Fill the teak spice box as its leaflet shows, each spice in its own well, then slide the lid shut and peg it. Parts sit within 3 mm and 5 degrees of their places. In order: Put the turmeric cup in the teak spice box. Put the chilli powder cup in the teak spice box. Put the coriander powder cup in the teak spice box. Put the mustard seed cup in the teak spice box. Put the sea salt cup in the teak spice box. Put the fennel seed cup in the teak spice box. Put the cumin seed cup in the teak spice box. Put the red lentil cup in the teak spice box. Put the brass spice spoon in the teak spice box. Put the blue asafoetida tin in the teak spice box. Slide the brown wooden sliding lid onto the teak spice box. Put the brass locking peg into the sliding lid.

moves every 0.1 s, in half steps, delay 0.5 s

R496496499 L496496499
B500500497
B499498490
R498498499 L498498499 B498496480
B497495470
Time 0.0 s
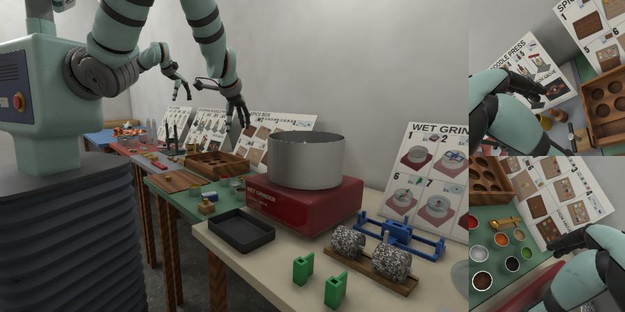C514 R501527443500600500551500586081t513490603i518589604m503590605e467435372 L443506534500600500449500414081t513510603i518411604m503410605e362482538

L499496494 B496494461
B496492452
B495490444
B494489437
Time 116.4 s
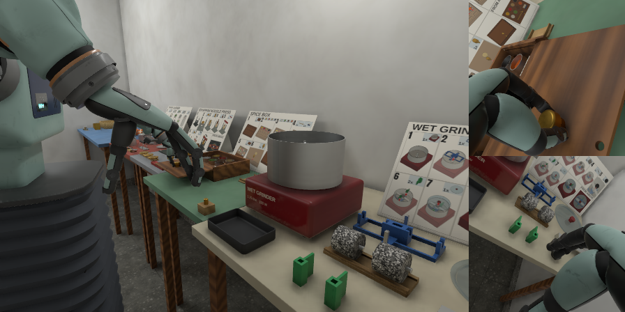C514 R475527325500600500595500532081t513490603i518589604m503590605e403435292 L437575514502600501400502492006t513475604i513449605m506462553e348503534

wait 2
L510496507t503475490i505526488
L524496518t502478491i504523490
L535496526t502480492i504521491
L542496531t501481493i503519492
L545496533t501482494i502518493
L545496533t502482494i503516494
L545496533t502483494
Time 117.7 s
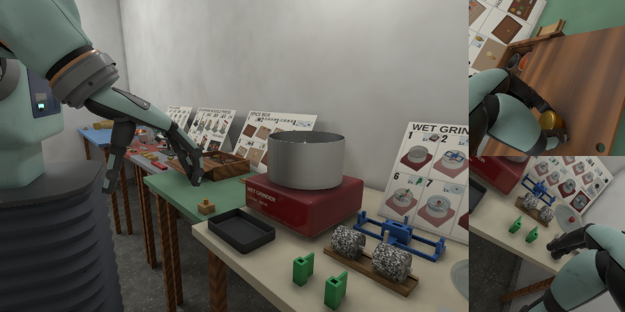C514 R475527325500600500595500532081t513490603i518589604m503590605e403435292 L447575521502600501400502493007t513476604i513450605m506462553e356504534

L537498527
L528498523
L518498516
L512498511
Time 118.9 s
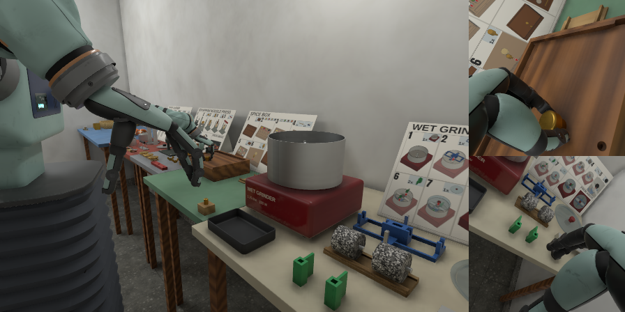C514 R475527325500600500595500532081t513490603i518589604m503590605e403435292 L468575537501600501400501493008t514477604i513450605m506463553e375508531

Lt500496499i501504499
Lt500501500i500499500
L498498499500500500500t500501500
Lt500502500i499498500
Lt500502500i500498500
Lt500506500i500492500m500500501
Lt500507500i500490500m500500502
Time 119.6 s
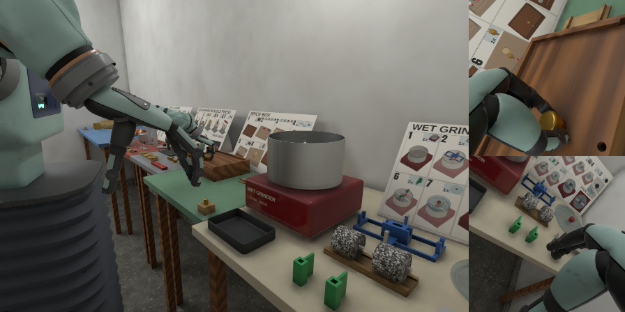C514 R475527325500600500595500532081t513490603i518589604m503590605e403435292 L468575537502600501400502492009t514478604i513449605m506463553e375508531

Lt499507500i499490499m500502506
Lt499505500i499496500m500501507
L498496499t499504500i499500500m500501506
L498476499i500502500m500499504
L500454497t500498500
L499450484t500496500i501502500
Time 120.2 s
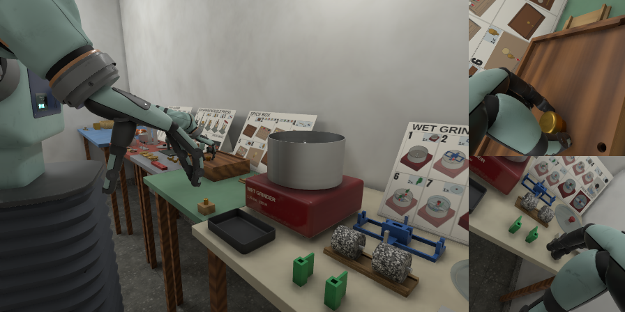C514 R475527325500600500595500532081t513490603i518589604m503590605e403435292 L468575537501600501400501492018t513482604i513442605m506463554e375508531

L500458463t501491499i501506499m500500499
L503474435t500496500i500502500m500500501
L505488412t500497500i500502500m499500500
L506496400t500492499i501507499m500500499
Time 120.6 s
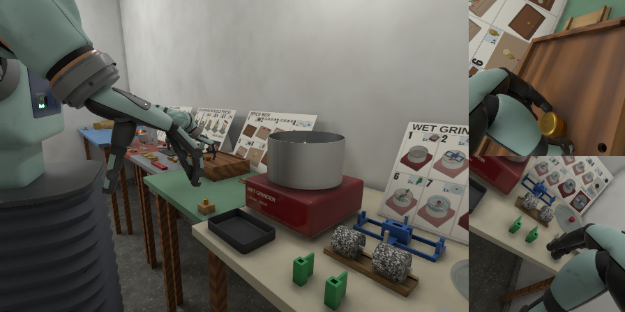C514 R475527325500600500595500532081t513490603i518589604m503590605e403435292 L468573537501600501400501492024t512487604i512438605m506464561e375507532

L506498398499498502500t500500501i500500501m500500501
L506496398t500495499i500505499m500500499
L507496396t500503501i499496501m500500501
L506498398
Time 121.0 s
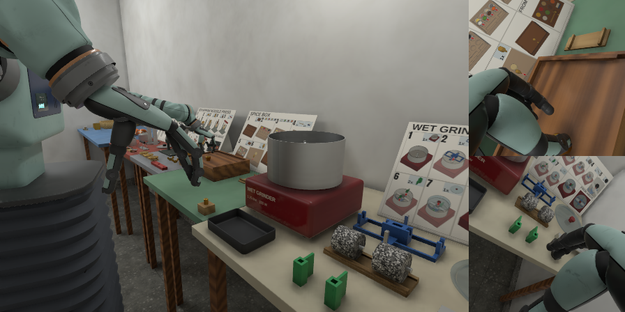C514 R475526325500600500595500532081t513490603i518589604m503590605e403435292 L469565526502600502400502492016t513481604i513442605m506463562e374504533

L506498398
L507498396i500498500
L507496396499498502500
L506496398e555526459
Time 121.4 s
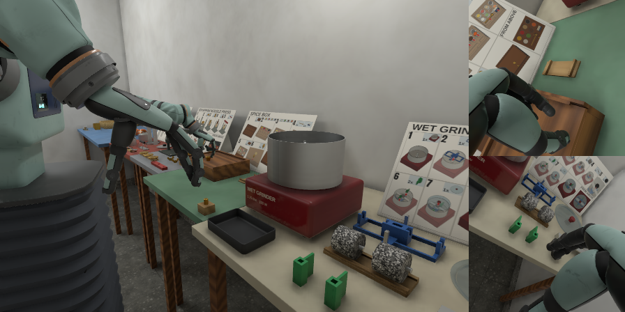C514 R475527325500600500595500532081t513490603i518589604m503590605e403435292 L471565504501600501400501491010t513477604i513446605m505463561e381510529

L506498398e556524454
L504498396e555526446
L506496398e552524439
L506496398498498499500e551522433
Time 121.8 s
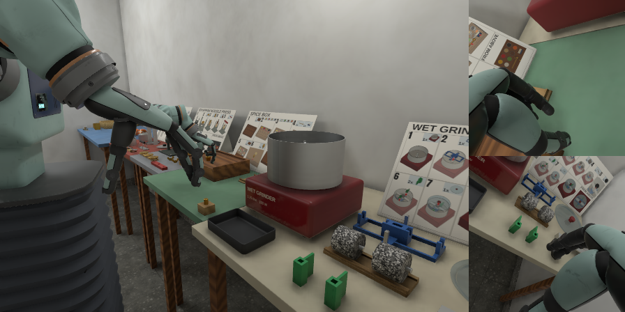C514 R475527325500600500595500532081t513490603i518589604m503590605e403435292 L473565484501600501400501491015t513480605i513442605m505463562e388515524

L505500399
L504514416
L502526437
L499534464
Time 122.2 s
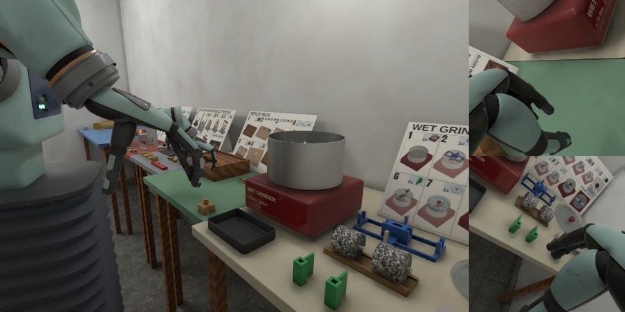C514 R475527324500600500595500532081t513490603i518589604m503590605e403435293 L475565458500600501400500490015t513480605i513441605m505463562e403522510

L497534488
L497520498
hold
hold
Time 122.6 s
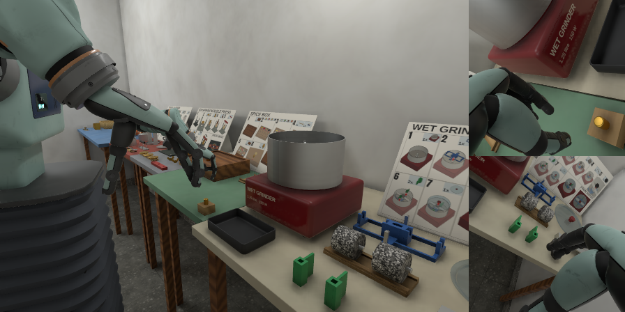C514 R475527324500600500595500532081t513490603i518589604m503590605e403435293 L476566439500600500401500489015t513480605i513441605m505463562e410526499

hold
hold
L498496503
hold
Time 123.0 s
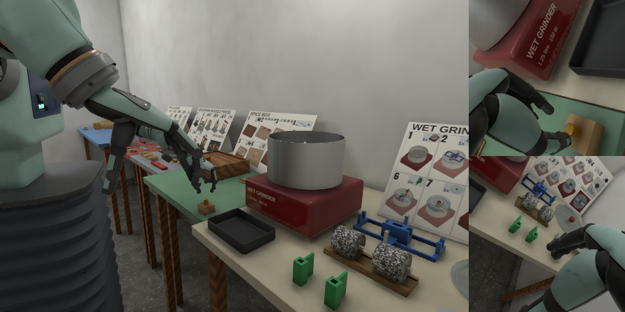C514 R475527324500600500595500532081t513490603i518589604m503590605e403435293 L476573434500600500401500489015t513480605i513441605m505463562e411530494

L498496503
hold
L499498502
hold
L497500500
L496514502
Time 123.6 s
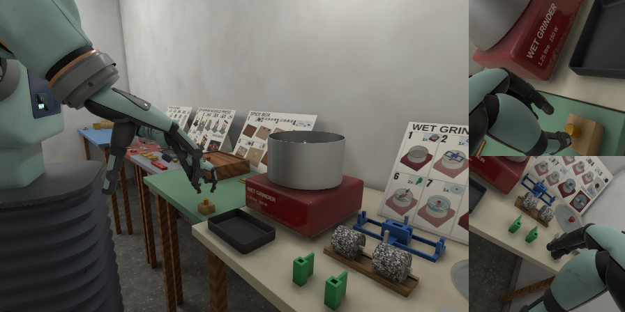C514 R475527324500600500595500532081t513490603i518589604m503590605e403435293 L476573434500600500401500489015t513480605i513441605m505463562e411530494

L498530503t500497500i500503500
L499532502499500502500t500496499
L497526500t500492498i500507498m500500498
L497514500t500499500i500501500m499500500
Lt500497500i500503500
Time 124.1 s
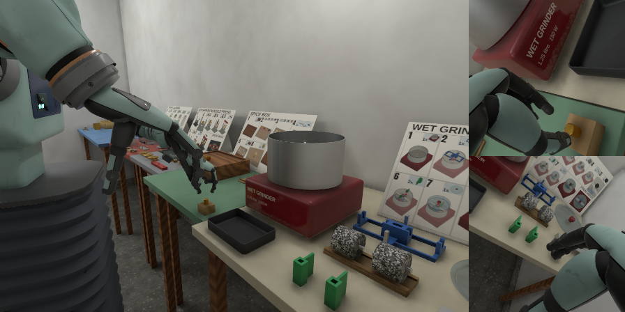C514 R475527324500600500595500532081t513490603i518589604m503590605e403435293 L476575434500600500401500489015t513480605i513441605m505463562e410530494

Lt500495499i501505499m500500498
Lt500499500i500502500m500500501
Lt500498501i500502501
Lt500501500i500499500
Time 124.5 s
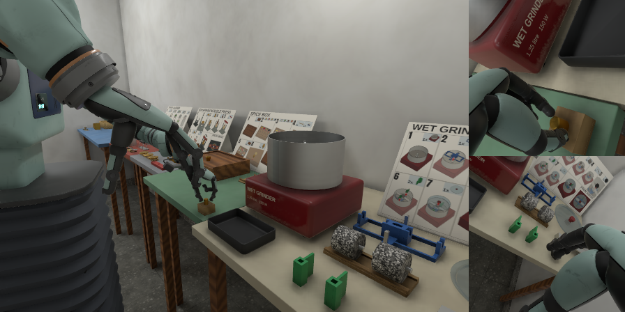C514 R475527324500600500595500532081t513490603i518589604m503590605e403435293 L476581434499600500401499489007t513475604i513446604m505463561e409532493

Lt500494499i500506499m500500499
L497494500t501490497i501510497m500500497
L497482500e506490505
L499466502m500500497
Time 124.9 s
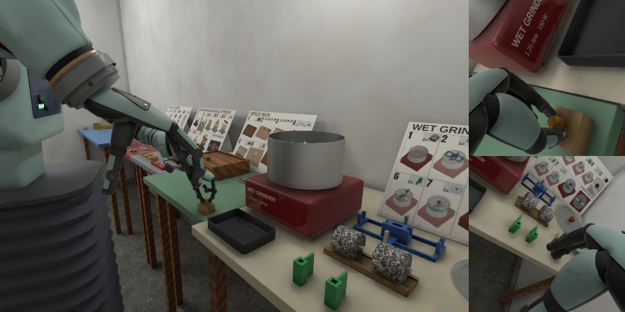C514 R475527324500600500595500532081t513490603i518589604m503590605e403435293 L476581434500600500401500489005t513473604i513448605m505464561e409532493

L499456502m500500497
L496448502
L496434505m500500497
L498422513500498500500
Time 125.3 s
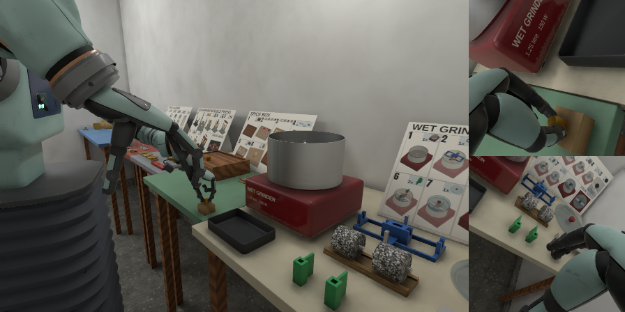C514 R475527324500600500595500532081t513490603i518589604m503590605e403435293 L476580434499600500401499489002t513471604i513449605m505464560e409532493

L492434538500494500500e502472531
L485456564500490500500m500500498e486476547
L483476584500488500500
L481490597502484501500
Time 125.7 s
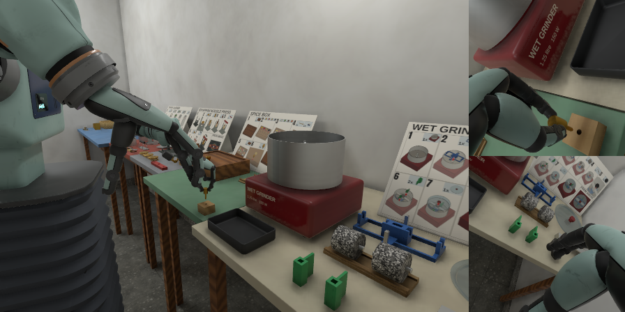C514 R475527324500600500595500532081t513490603i518589604m503590605e403435293 L476570435500600500401500489002t513471604i513450605m505463557e411529494

L477498602502484501500m500499498
L479498603500484500500
L480498602500484500500
L478498601502484501500
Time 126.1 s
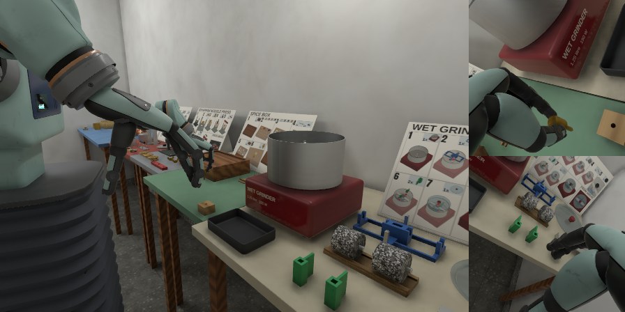C514 R475527324500600500595500532081t513490603i518589604m503590605e403435293 L475558445500600500401500484002t513471604i513450605m505463555e410524501

L480498602502484501500
L480498602500484500500
L478498601500484500500e447468538
L478498601501484498500
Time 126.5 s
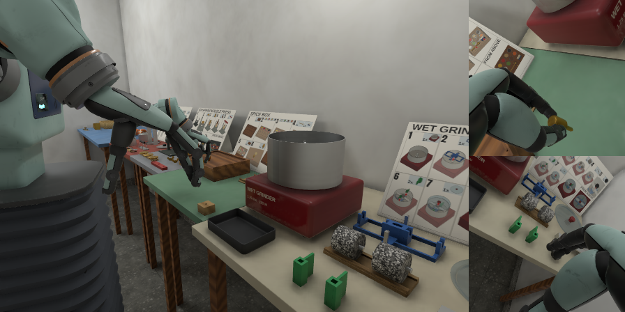C514 R475527325500600500595500532081t513490603i518589604m503590605e403435293 L470558467500600499404500472003t513471604i513450605m505462553e399521515

L480496602501484498500
L481496600502484501500
L479498599502484501500
L481498597500484500500
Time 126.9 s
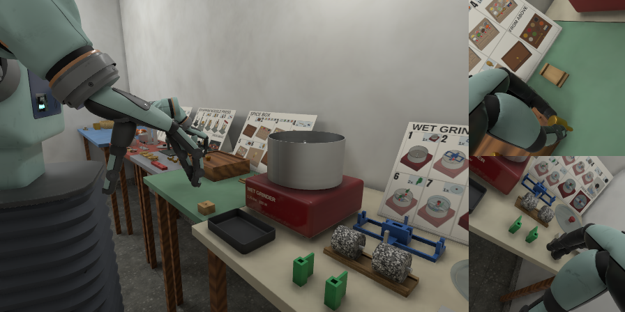C514 R475527325500600500595500532081t513490603i518589604m503590605e403435293 L466558490500600499408499461003t513471604i513450605m505462553e386517525

L482508586500486500500
L484518570501488498500
L489528542
L495530516502498501500
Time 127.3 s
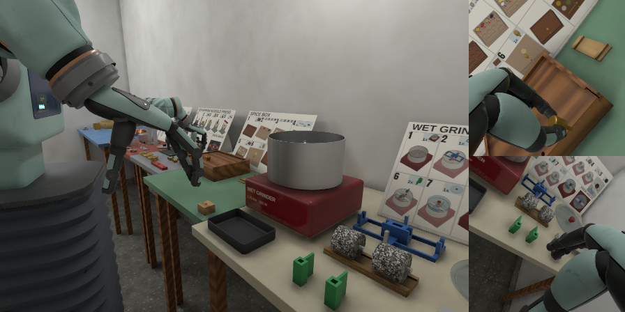C514 R475527325500600500595500532081t513490603i518589604m503590605e403435293 L462558512500600500413500450003t513471604i513450605m505462553e375510531

L498518503502498501500
hold
L498498499
hold
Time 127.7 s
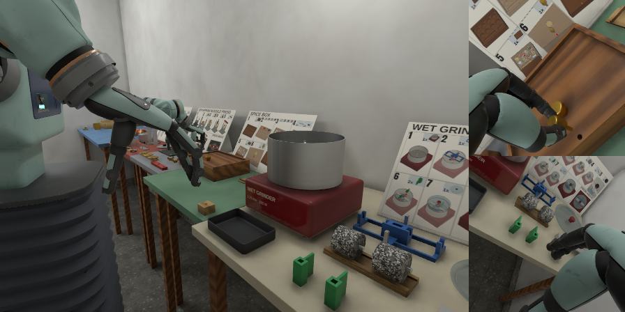C514 R475527325500600500595500532081t513490603i518589604m503590605e403435293 L458561529500600500419500442003t513471604i513450605m505462553e367506533

hold
hold
L498496499
L500496497
hold
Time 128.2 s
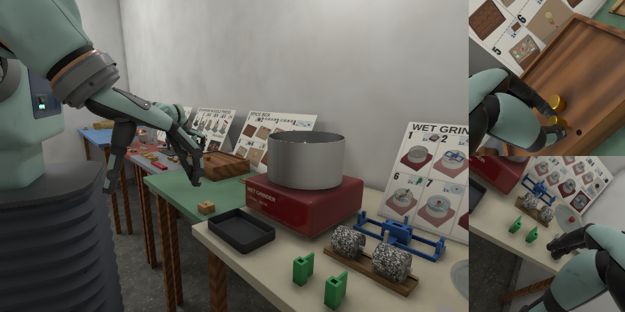C514 R475527325500600500595500532081t513490603i518589604m503590605e403435293 L458565531499600500419500441003t513471604i513450605m505462553e367508533

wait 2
L497504498502500497500
L497510498504500495500
L496512499502500497500
L496512499504500498500
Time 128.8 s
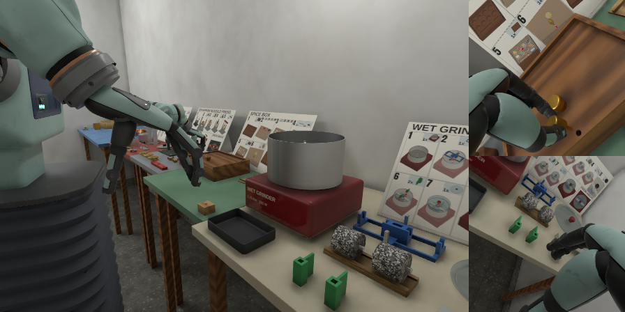C514 R475527325500600500595500532081t513490603i518589604m503590605e403435293 L458565530499600500419500441003t513471604i513450605m505462553e367509533

L498512499
L498510499
L498510499
L498508499
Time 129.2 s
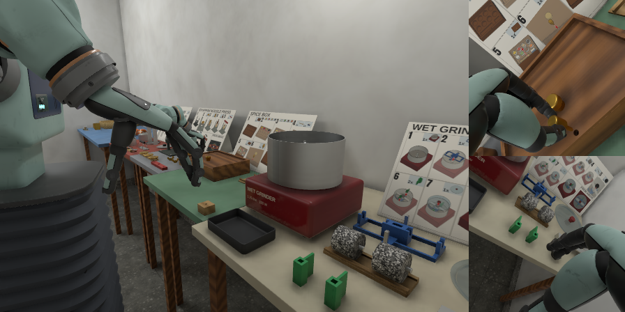C514 R475527325500600500595500532081t513490603i518589604m503590605e403435293 L458567530502600502419502441003t513471604i513450605m505462553e367510532

L497504500
Lt500492498
hold
hold
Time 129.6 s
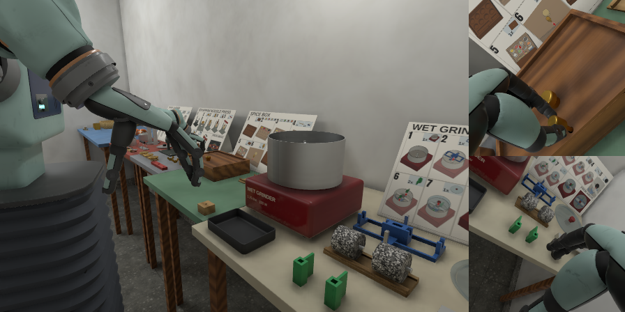C514 R475527325500600500595500532081t513490603i518589604m503590605e403435293 L458570530502600503419504441003t513471604i513450605m505462553e367512532

L498502499
L498508499
L498508499
L498506499
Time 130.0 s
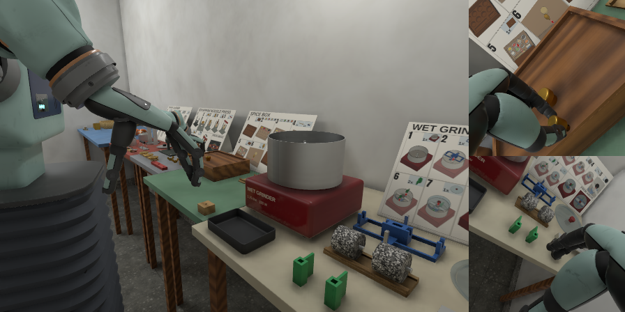C514 R475527325500600500595500532081t513490603i518589604m503590605e403435293 L458571530502600503419504441003t513471604i513450605m505462553e367513531

hold
hold
L497498500
hold
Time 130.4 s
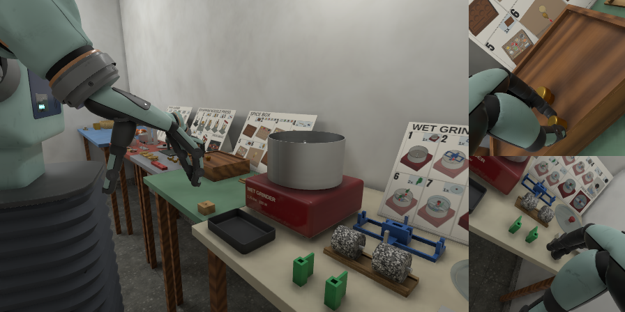C514 R475527325500600500595500532081t513490603i518589604m503590605e403435293 L458573530502600503419504441003t512471604i513450605m505462553e367513531

hold
hold
Lt501496499i501504499
Lt500501500i500501500
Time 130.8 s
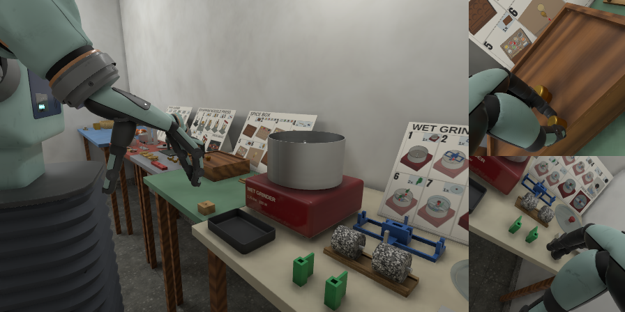C514 R475527325500600500595500532081t513490603i518589604m503590605e403435293 L458574530502600503419504441003t512471604i513450605m505462553e367514531

Li500499500
Lt500502500i500498500
Lt500502500i500498500
Lt500503500i500497500
Lt500503500m500500501
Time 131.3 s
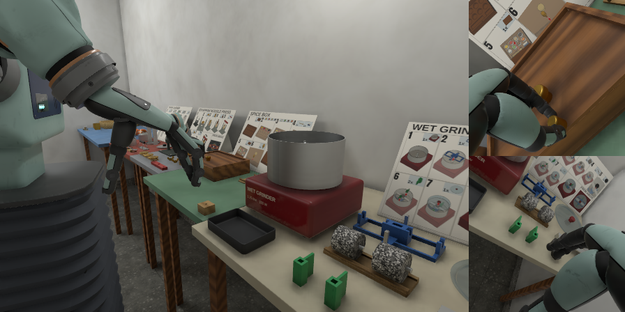C514 R475527325500600500595500532081t513490603i518589604m503590605e403435293 L458574530502600503419504441003t512472604i513449605m505462553e367514531

Lm500500502
Li500499500m500502506
Lt501501500m500501504
L500484500i500499500m500500506
L500462500m500500504
L494436495t500506500i500494500m500500504
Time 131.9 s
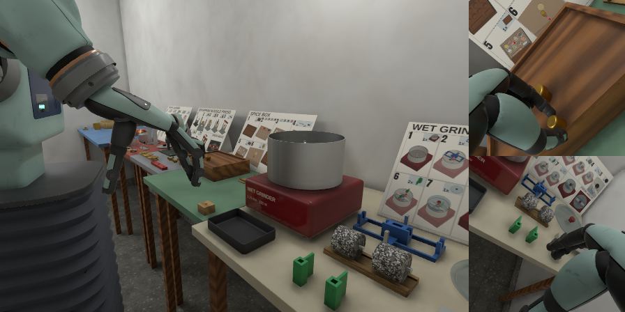C514 R475527325500600500595500532081t513490603i518589604m503590605e403435293 L458574530502600503419504441009t512476604i513446605m505462553e367514531

L485414489t500512500i500489500e490446517
L476406482t500514500i500487500
L468406476
L467422478
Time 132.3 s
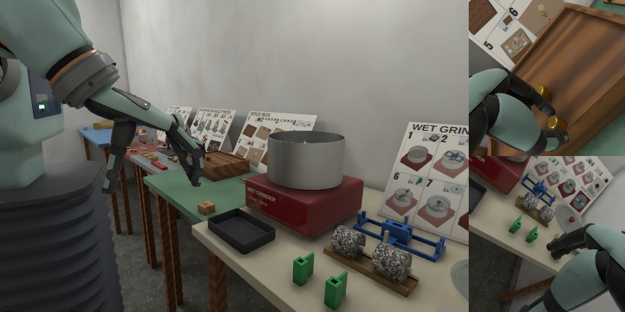C514 R475527325500600500595500532081t513490603i518589604m503590605e403435293 L458573530502600504419504441010t513477604i513444605m505464558e367514531

L473442483
L484466488
L494484495
hold
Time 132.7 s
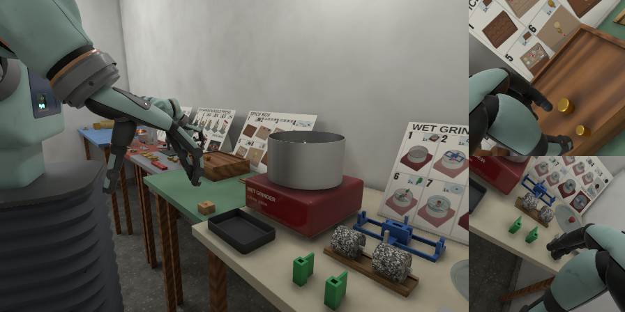C514 R475526325500600500595500532081t513490603i518589604m503590605e403435293 L455556528503600504419504441025t513486604i513434605m505464562e364503534

hold
hold
hold
hold
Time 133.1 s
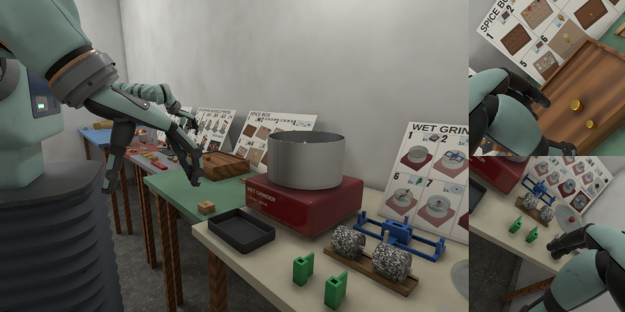C514 R475527325500600500595500532081t513490603i518589604m503590605e403435292 L450543524503600504419504441032t513492604i513430605m505464562e360495536

hold
hold
hold
hold
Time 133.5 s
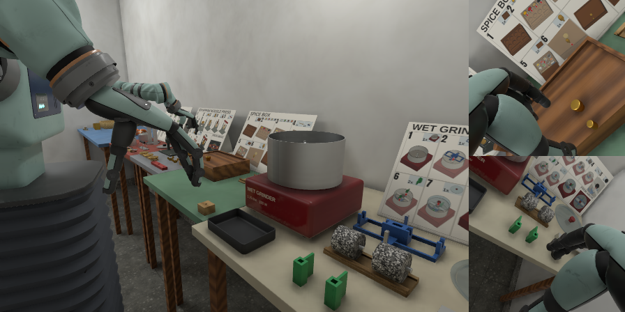C514 R475527325500600500595500532081t513490603i518589604m503590605e403435293 L450543524502600503419504441032t513492604i513430605m505464562e360494536

hold
hold
hold
hold
